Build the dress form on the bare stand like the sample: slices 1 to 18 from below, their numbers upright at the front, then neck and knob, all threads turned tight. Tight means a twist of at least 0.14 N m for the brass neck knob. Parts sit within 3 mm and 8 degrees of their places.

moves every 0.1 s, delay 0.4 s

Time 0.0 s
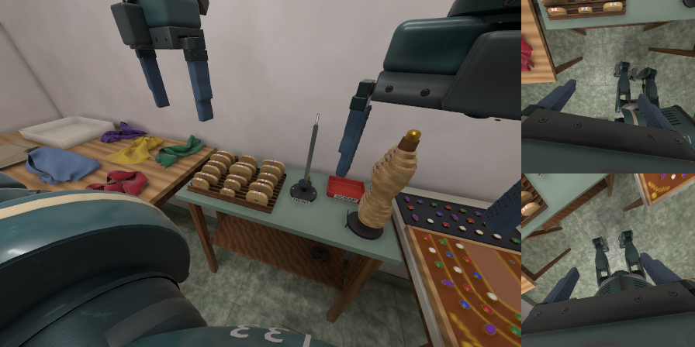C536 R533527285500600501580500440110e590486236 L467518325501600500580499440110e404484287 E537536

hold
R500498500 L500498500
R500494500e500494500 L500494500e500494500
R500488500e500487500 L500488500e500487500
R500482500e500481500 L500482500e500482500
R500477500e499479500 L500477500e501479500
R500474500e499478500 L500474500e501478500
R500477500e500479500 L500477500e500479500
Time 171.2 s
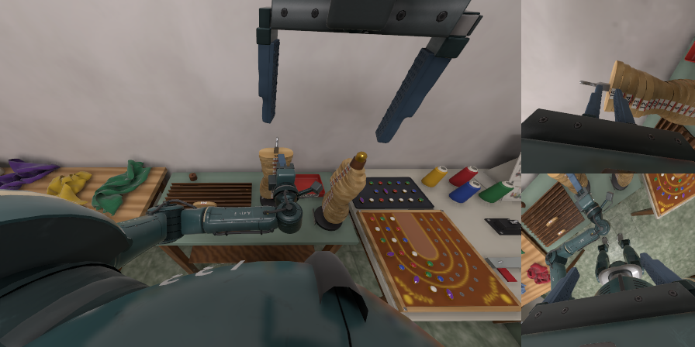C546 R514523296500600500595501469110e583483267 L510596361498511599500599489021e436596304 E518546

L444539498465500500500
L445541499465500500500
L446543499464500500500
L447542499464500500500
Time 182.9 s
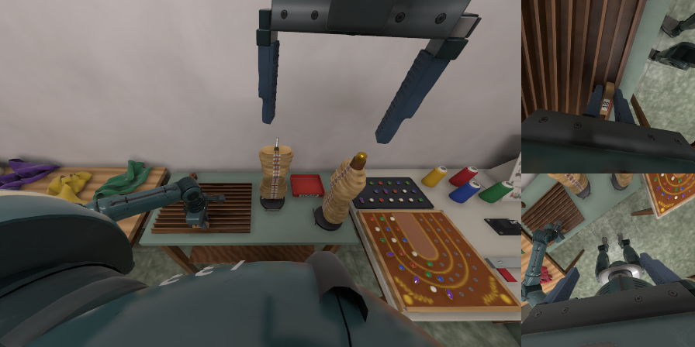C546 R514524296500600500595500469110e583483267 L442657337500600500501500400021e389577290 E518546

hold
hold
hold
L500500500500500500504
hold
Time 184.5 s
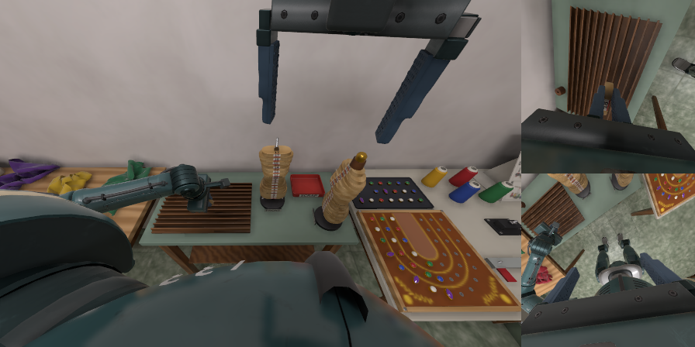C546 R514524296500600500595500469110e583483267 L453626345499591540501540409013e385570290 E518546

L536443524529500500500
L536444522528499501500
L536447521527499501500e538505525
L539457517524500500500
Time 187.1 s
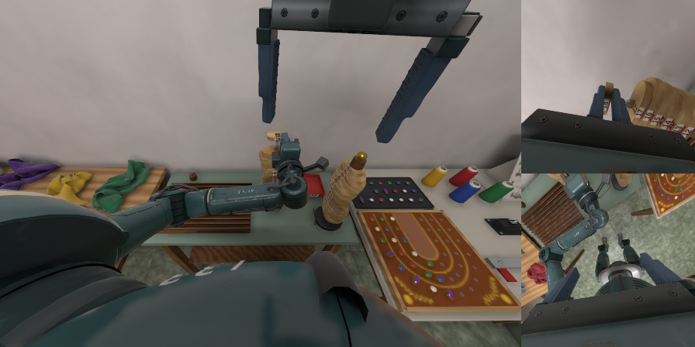C546 R514523296500600500595500469110e583483267 L516580371497500600500600500013e443590311 E518546

hold
hold
hold
hold
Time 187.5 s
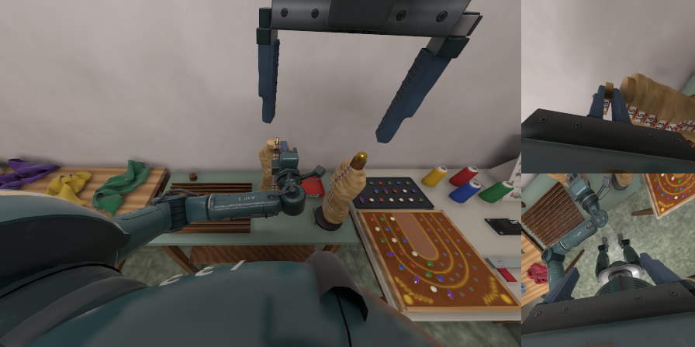C546 R514523296500600500595500469110e583483267 L516586370497500600500600500013e443592309 E518546

L500500500500500500510
L500500500500500500508
hold
hold
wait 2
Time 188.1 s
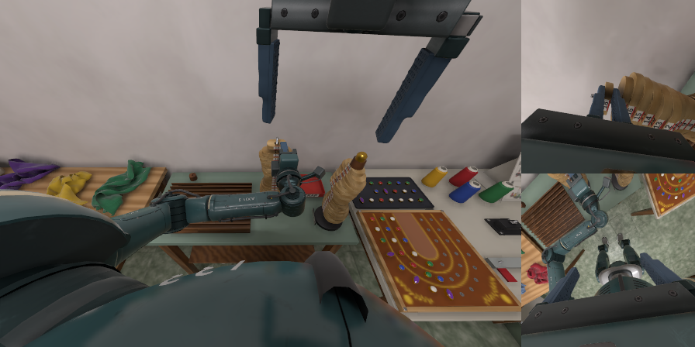C546 R514523296500600500595500469110e583483267 L516586370497500600500600500016e443592309 E518546

L500499493
L500499480
L493498474495500500500
L481493477487500500500e486501498
L471489485481500500500e481496502
L465488490477500500500e480494503
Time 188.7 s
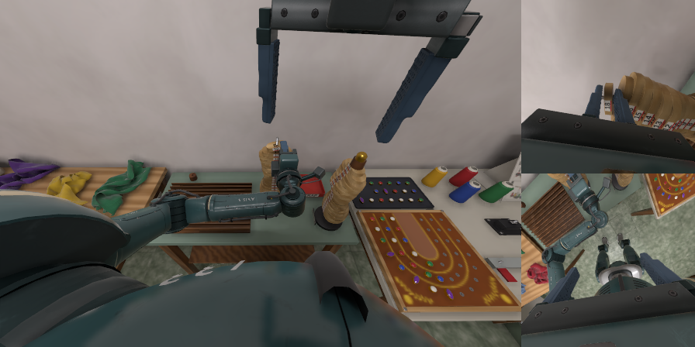C546 R514523296500600500595500469110e583483267 L516586368497500600500600500021e443593308 E518546

L466489492478500500500
L473490494482500500500
L482493496487499500500
L491496498493499500500
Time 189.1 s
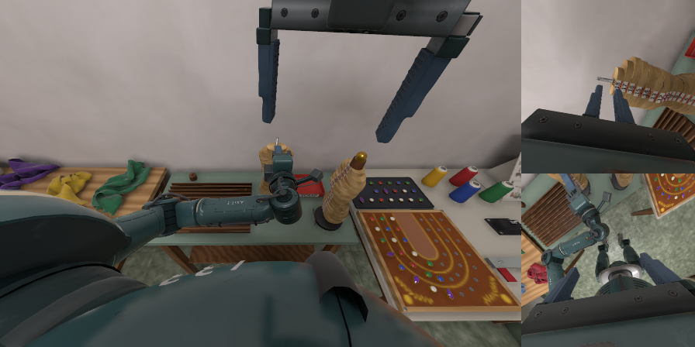C546 R514523296500600500595500469110e583483267 L507583359498521598500598479021e435592308 E518546

L496498499
hold
L499500500500500500500
hold
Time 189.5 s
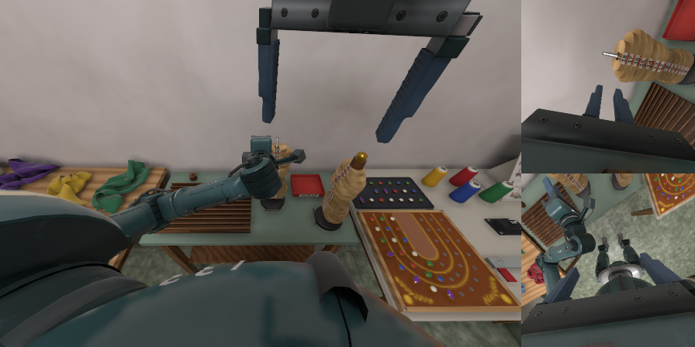C546 R514523296500600500595500469110e583483267 L496579356498544590501590456021e432591309 E518546

hold
L490507506499496495531
L478514511498492490500
L467520516496489486500
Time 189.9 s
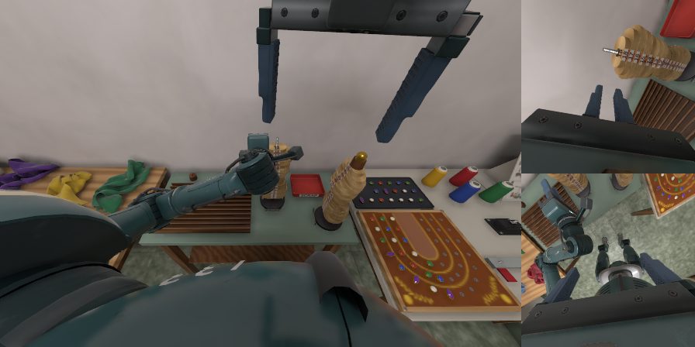C546 R514523296500600500595500469110e583483267 L496578356498545589501589455021e432591309 E518546

L460524520495486482500
L454528523495484479500
L451530524495483478500
L449531524495482478500
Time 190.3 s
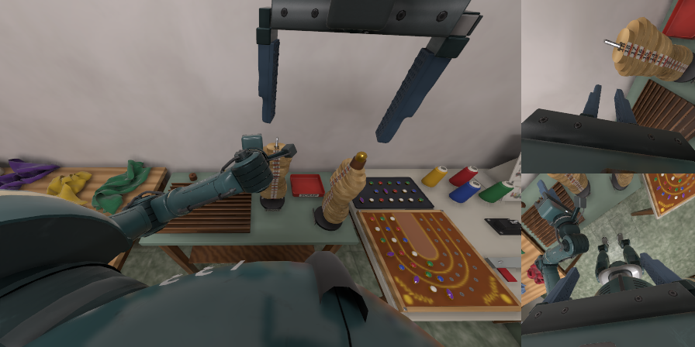C546 R514523296500600500595500469110e583483267 L491581359496547588510588454030e427592306 E518546

L449531524495482478500
L450531524495483478500
L450531525495484479500
L450531525495484480500
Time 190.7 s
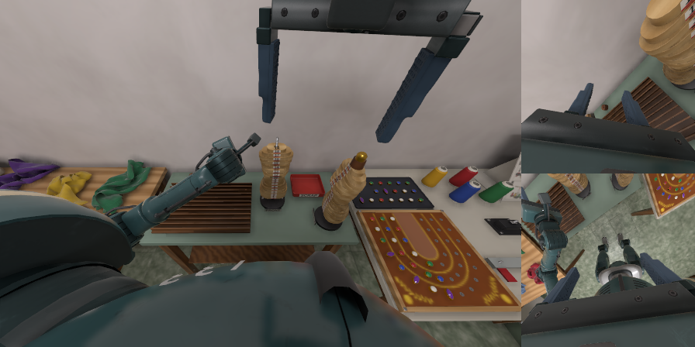C546 R514523296500600500595501469110e583483267 L471593368492556583547576454052e414595295 E518546

L451531524495485481500
L451531524495485481500
L451530525495485482500
L452530524495486482500
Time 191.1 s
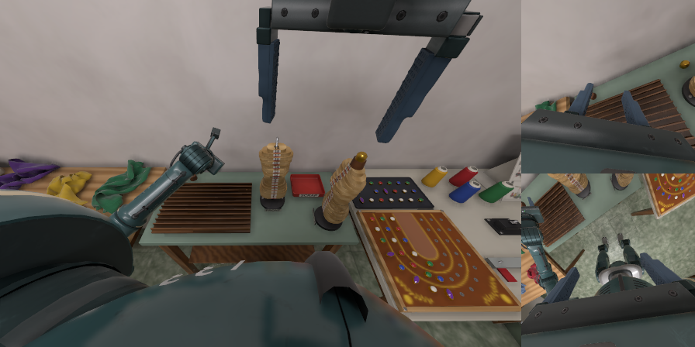C546 R514523296500600500595501469110e583483267 L446609380491566575582547468052e404595284 E518546

L455531523496487483500
L466537518497490487500
L478544512498493492500
L489542506499497496500
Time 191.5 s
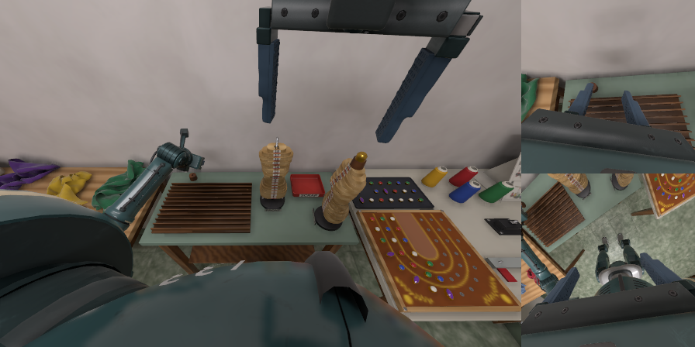C546 R514523296500600500595500469110e583483267 L426621390494572569596522484052e403595283 E518546

L498536502
L502523501500500501500
L502512500
L500504500
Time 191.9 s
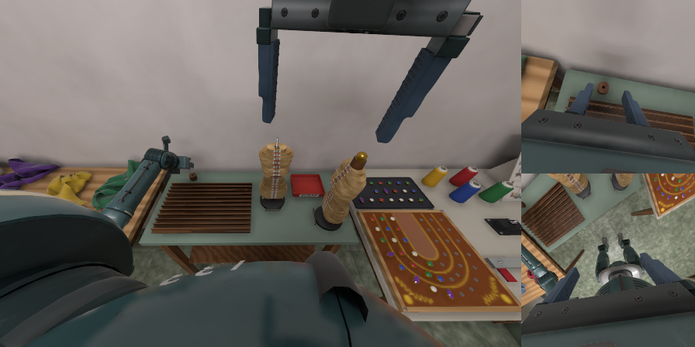C546 R514523296500600500595500469110e583483267 L410637398499576565600501500052e406595287 E518546

hold
L501500500
hold
hold
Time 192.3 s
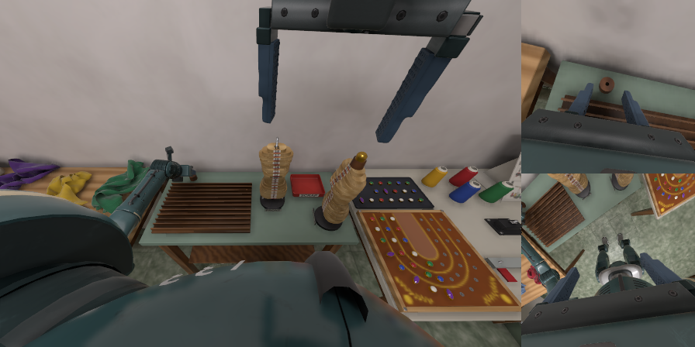C546 R514523296500600500595500469110e583483267 L410648398499576564600500501052e409596288 E518546

hold
L500508504
L500516509
L501520511
L501520512
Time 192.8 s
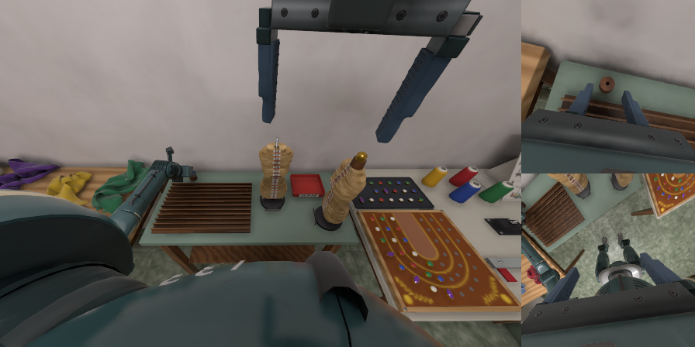C546 R514523296500600500595500469110e583483267 L410648398499577564600500501052e409597288 E518546

L500519512
L500518511
L500515509
L500510506
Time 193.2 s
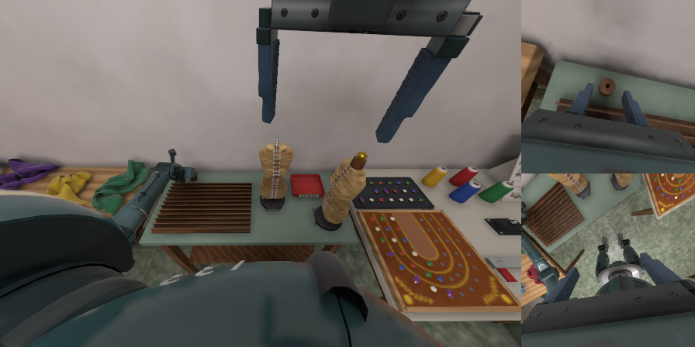C546 R514523296500600500595500469110e583483267 L410655402499577564600500501052e414596295 E518546

hold
L500501501
hold
L500500500
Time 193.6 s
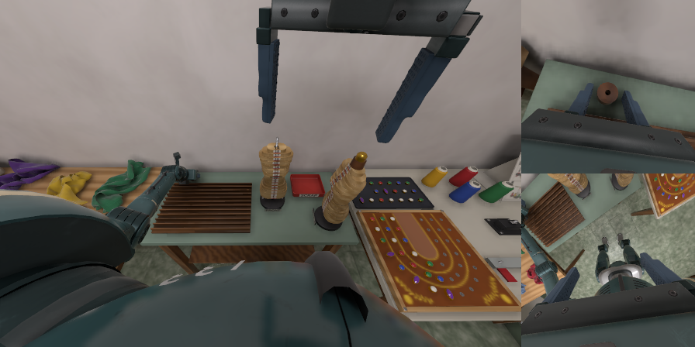C546 R514523296500600500595500469110e583483267 L410662406499577564600500501052e419593301 E518546

L500500499500500500481
hold
L499500500
hold
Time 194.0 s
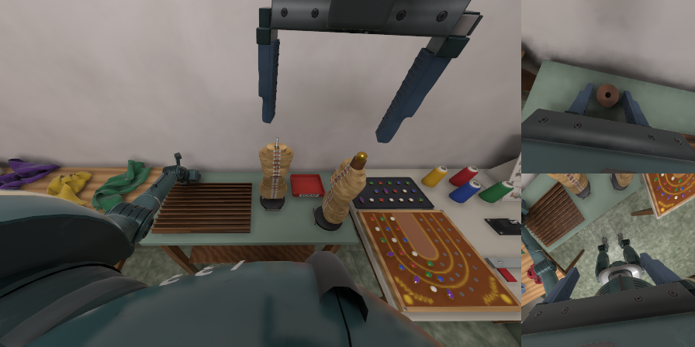C546 R514523296500600500595500469110e583483267 L410663407499577564600500501052e420592303 E518546

hold
hold
hold
hold
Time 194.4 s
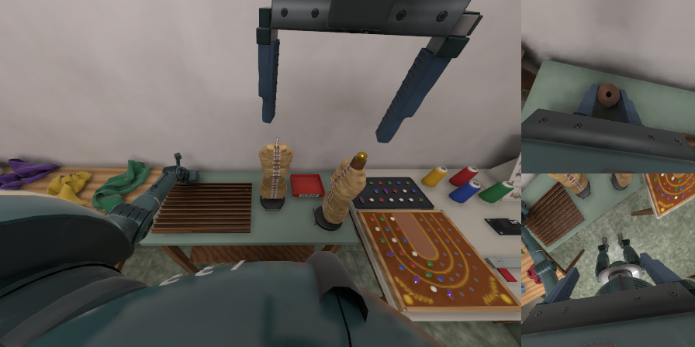C546 R514523296500600500595500469110e583483267 L410663407499576564600500501037e420592303 E518546

L500497500
L500484500
L502470499500501500500
L511458497500505500500
L520452494500508500500
L529451490499512499500
L536451488499515499500
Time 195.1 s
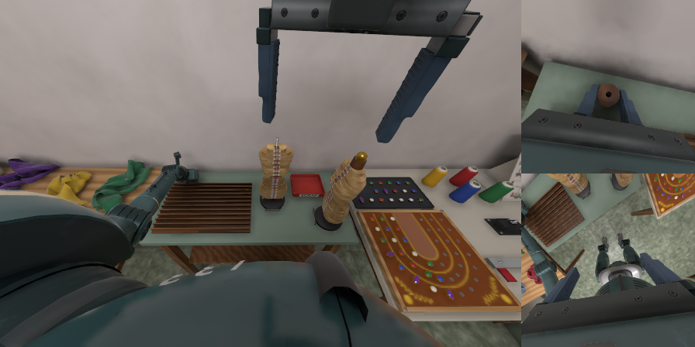C546 R514523296500600500595500469110e583483267 L410658407499576564600500501037e417593299 E518546

L538451488500516500500
L539451488500516500500
L539452488500516499500
L539451488500517499500
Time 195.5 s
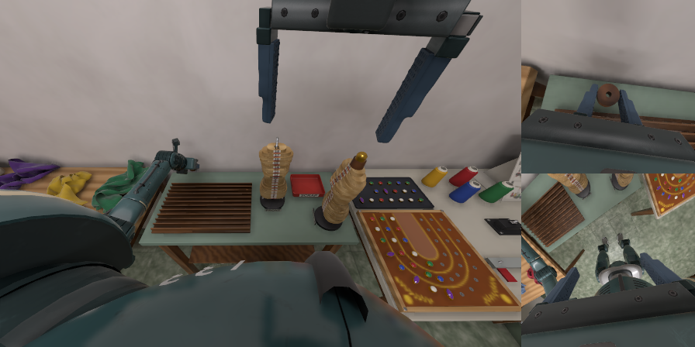C546 R514523296500600500595500469110e583483267 L420638404508577564599500487037e409593293 E518546

L541452488499517500500
L542452487500517500500
L542455486500517500500
L542456486500517499500
